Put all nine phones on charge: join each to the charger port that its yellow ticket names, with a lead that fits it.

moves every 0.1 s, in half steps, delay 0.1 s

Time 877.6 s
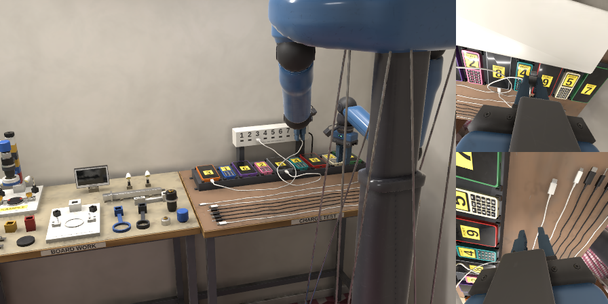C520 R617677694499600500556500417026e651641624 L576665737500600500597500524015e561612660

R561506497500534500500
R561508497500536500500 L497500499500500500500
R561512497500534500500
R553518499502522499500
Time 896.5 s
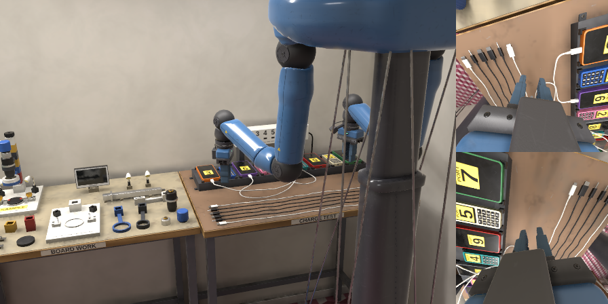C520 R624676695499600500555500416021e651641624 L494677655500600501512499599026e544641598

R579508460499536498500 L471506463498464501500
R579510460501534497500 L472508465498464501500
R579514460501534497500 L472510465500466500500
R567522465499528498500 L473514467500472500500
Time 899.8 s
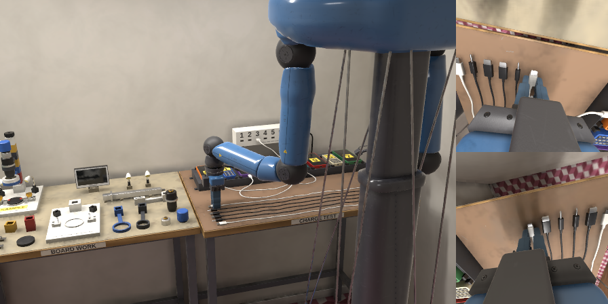C520 R646697683501600500523500403011e655640604 L486697644500600500477500597015e547641594

R489450502500490500500 L515462514
R481448504500480500500 L530456524500510500500
R476458507500470500500 L543460533500520500500
R472466507498464501500 L550464542500524500500
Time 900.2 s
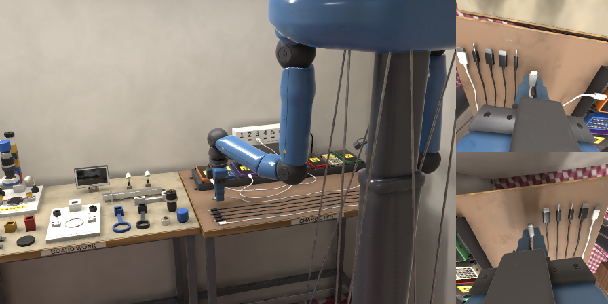C520 R642687684501600501537500407011e655641606 L492689649499600500485500599015e548641594

R467472508498464501500 L554470545500524500500
R461476509500464500500 L555474546501524497500
R459478510500464500500 L557478545501524497500
R459482510500464500500 L558480547502526499500
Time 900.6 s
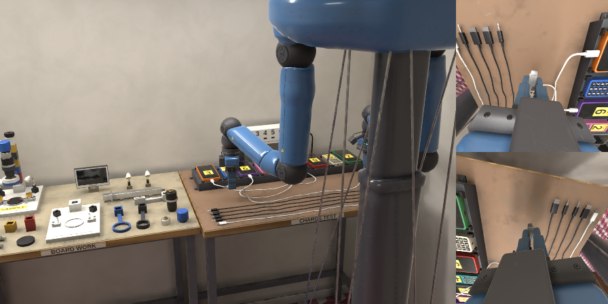C520 R635682686501600500561500421011e655641611 L504683659500600500503500600015e547641594

R458486511498464501500 L558480547502526499500
R457490509499464503500 L556482548500524500500
R457490509501464502500 L556484548500524500500
R456492512500464500500 L558486547499524498500
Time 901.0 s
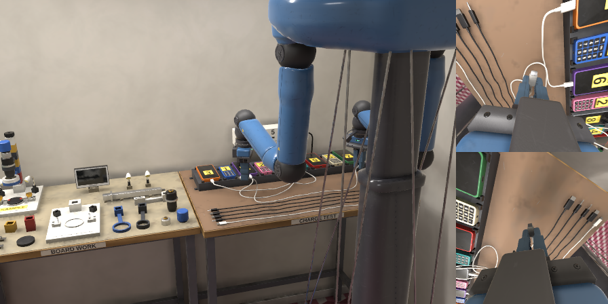C520 R625679688500600501580500440011e654641617 L517679670499600500522501598015e546641598

R456494512500466500500 L558486547501524497500
R456496512498466501500 L558486547502526499500
R456496512498464501500 L558486547502526499500
R456498512501464502500 L558488547499524498500
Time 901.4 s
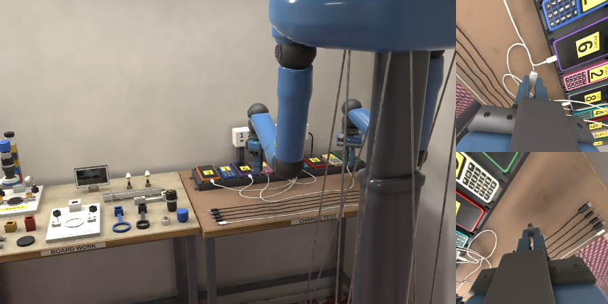C520 R615678691500600500593499464011e651641623 L530676680499600500540500591015e546641605

R457502514501464502500 L559488549500524500500
R458504515500464500500 L559488549502524499500
R459506517500464500500 L558488547502524499500
R460510519500464500500 L558490547499524498500
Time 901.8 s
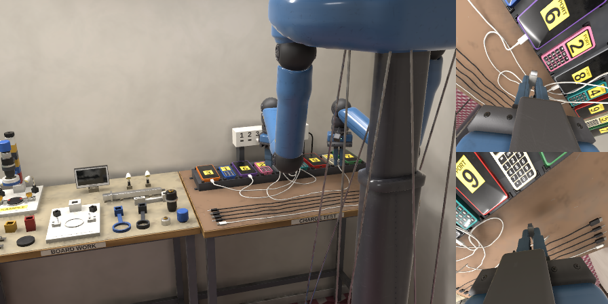C520 R606679694500600500600500491011e647641629 L543674690499600500556500583015e547639614

R464514521500464500500 L558490547499524498500
R468520524498464501500 L553490543502524499500
R472524523499468503500 L547492537502520499500
R479530524501478502500 L539494530500516500500
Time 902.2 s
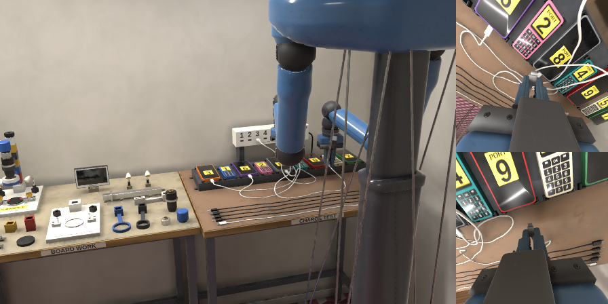C520 R599683700500600499598500518011e642639635 L554672700500600500570500572015e550636623

R485532525503488501500 L528494523500512500500
R491520517 L514496512
R498506504500500500500
hold
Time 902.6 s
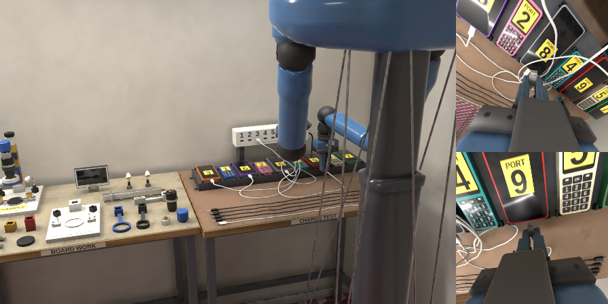C520 R597688703500600500597500523011e641639637 L558671703500600500574500568015e551635627

hold
R500498504
R499498510
R496498514
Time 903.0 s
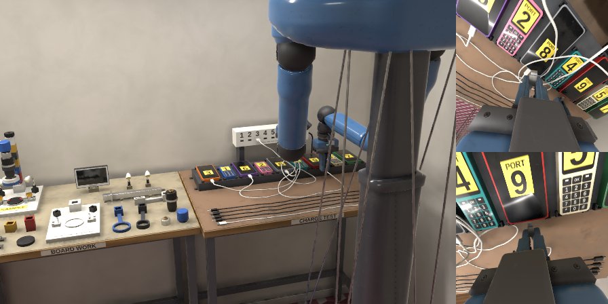C520 R597688704500600500597500523011e640639638 L558671703500600500573500568015e551635627

R496500514
R496500514
R496498516503498501500
R494500522
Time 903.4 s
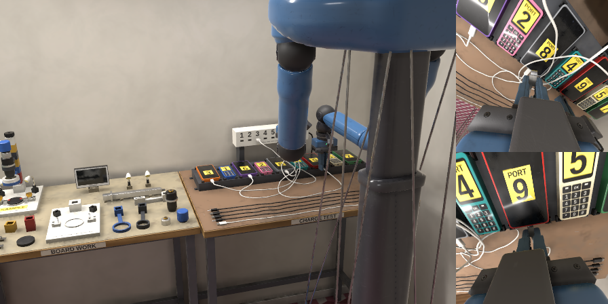C520 R596688706500600499597500524011e639638640 L558671703500600500573500568015e551635627

R494500525505500501500
R494498522
hold
hold
R497498511
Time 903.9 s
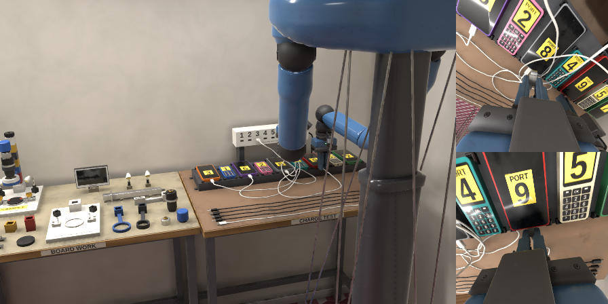C520 R596688707500600499597500524011e639638641 L558671702500600500573500568015e551635627

R499498503503502501500
R501500497
R501500495
R501498495500500500500
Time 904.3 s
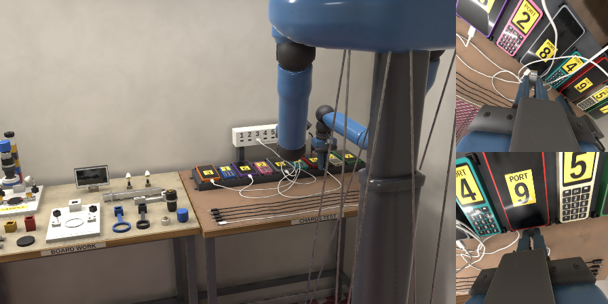C520 R596688707500600500597500523011e639638640 L558671703500600500573500568015e551635627

hold
hold
hold
R500498496500500500510
hold
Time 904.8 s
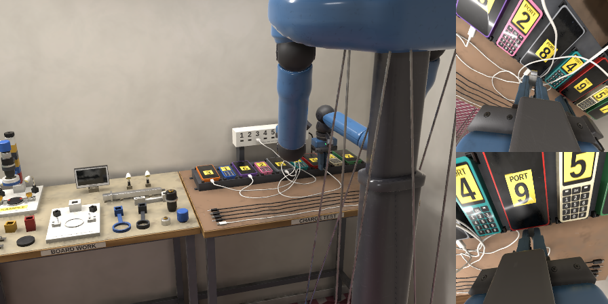C520 R596688707500600500597500523011e639638640 L558671703500600500573500568015e551635627

hold
R501498497
hold
hold
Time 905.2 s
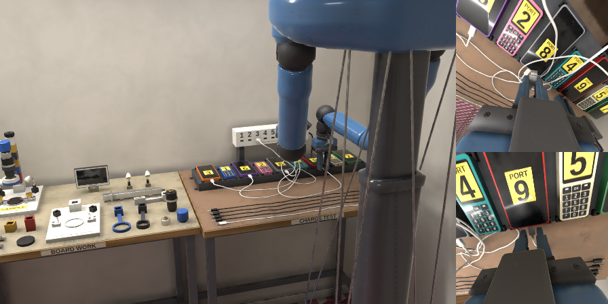C520 R596688706500600500597500523021e640638639 L558671703500600500573500568015e551635627

hold
hold
R501476497500502500500
R501452495500508500500
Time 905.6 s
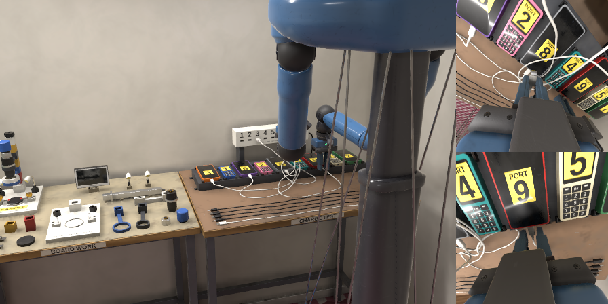C520 R596687706500600500597500523021e640638639 L558671703500600500573500568015e551635627

R509452492500518500500
R517466490500528500500
R526480485500534500500
R534490482498534501500 L505498501500502500500
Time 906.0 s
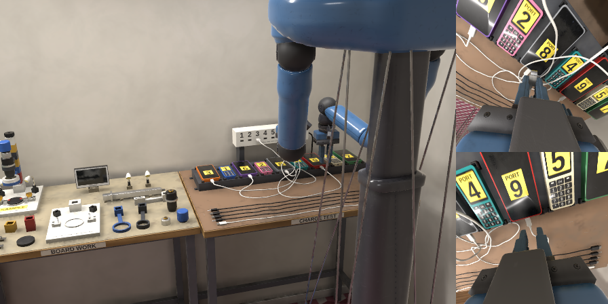C520 R599678704500600501600500507021e641639638 L558671703500600500573500568015e551635627

R537496480498534501500 L528492516500512500500
R537500480499534498500 L555484535500522500500
R538502482499532498500 L573478552500528500500
R538502482500532500500 L579476563500534500500
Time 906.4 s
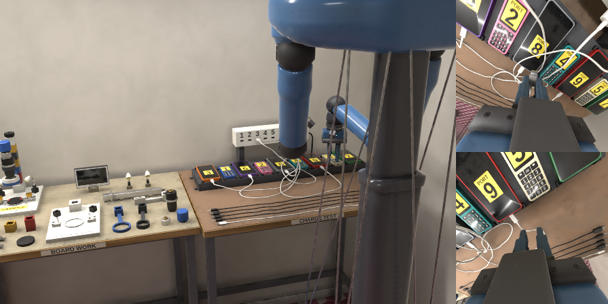C520 R606677700500600500598500481021e645640632 L566669708500600500581500559015e555631634

R535504481500534500500 L574478575500536500500
R535504481500534500500 L565482582502534499500
R534504482500532500500 L546486589501534497500
R532504483500528500500 L528492590501532497500
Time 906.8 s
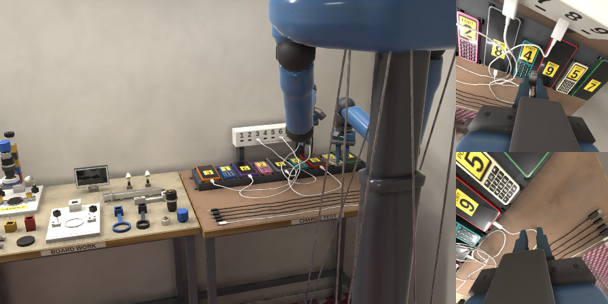C520 R614678696499600500590500457021e650641626 L582665725500600500593501536015e563619651

R519504489500518500500 L510498580502520499500
L497500562503508501500
L494500534502502499500
hold
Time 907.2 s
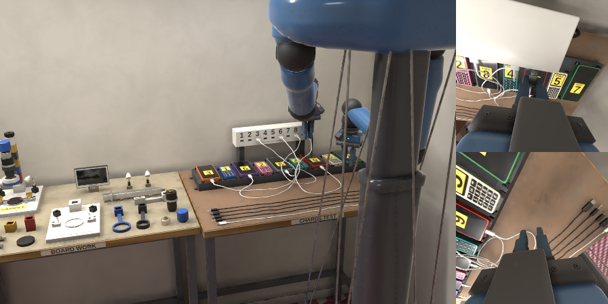C520 R618679694499600500585501447021e651641624 L584664740500600500597500523015e565606663

R500498500 L497500499
hold
hold
L499500505
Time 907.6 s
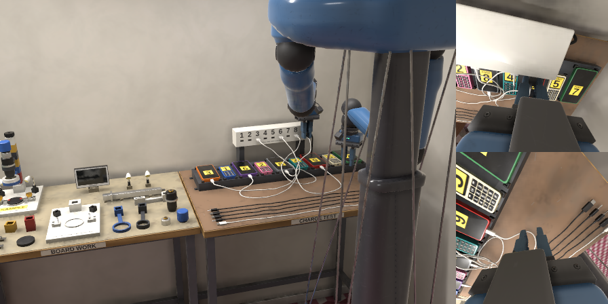C520 R618679694499600500585501448021e651641624 L584665741501600500597499523015e565607663

L494500510501500502500
L494498513
L495498515
L495498519
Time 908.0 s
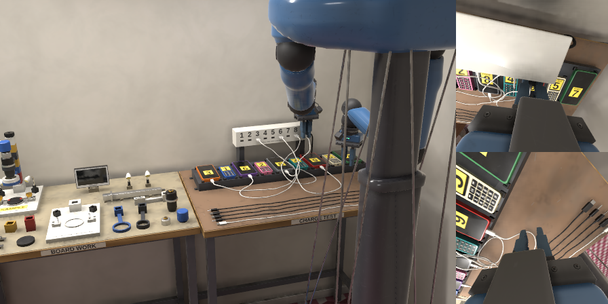C520 R618679694499600500585500448021e651641624 L583665743500600500597500523015e565603665

L494498522503500501500
L492498526505500501500
L491498531508500502500
L493498527
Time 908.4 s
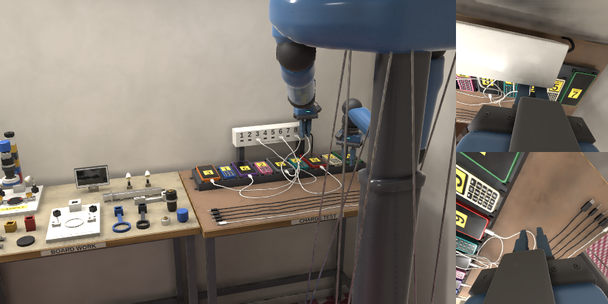C520 R618678693499600500585501448021e651641624 L582665745500600500597500523015e565599668

hold
hold
hold
L496498514504500500500
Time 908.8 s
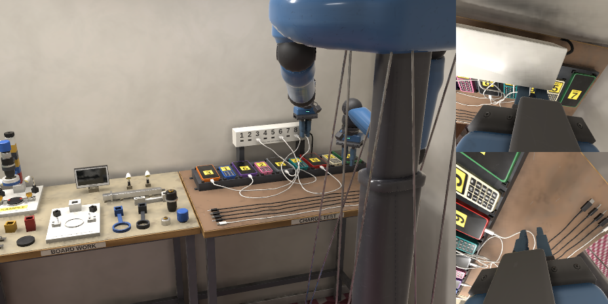C520 R618678693499600500585501448021e651641624 L582665745499600500597501523015e565599668

L499498505
L500498500502500499500
L500498496
L500498496
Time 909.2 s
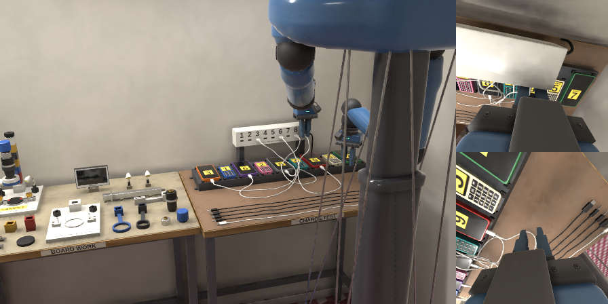C520 R618679694499600500585500448021e651641624 L582665745500600500597500523015e565602667

hold
hold
L500498496498500501511
hold
